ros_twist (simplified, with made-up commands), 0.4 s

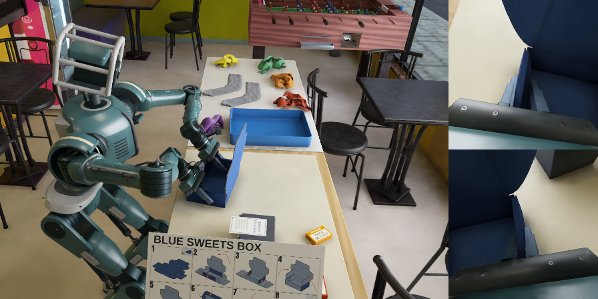R 443 -70 40, 69 -8 -72, -12 -99 -1, 9. L 471 131 43, 70 -9 -71, -12 -99 1, 25. Base. Camera 626 -1171 964, -10 84 -54, 99 14 3

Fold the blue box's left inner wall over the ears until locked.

right_twist: {linear: {x: 0.000, y: 0.000, z: 0.000}, angular: {x: 0.00, y: 0.00, z: 0.00}}
right_gripper: {position: 0.000}
left_twist: {linear: {x: 0.004, y: 0.034, z: 0.030}, angular: {x: 0.00, y: 0.00, z: 0.00}}
left_gripper: {position: 0.018}
cmd_vel: {linear: {x: 0.000, y: -0.001}, angular: {z: -0.002}}
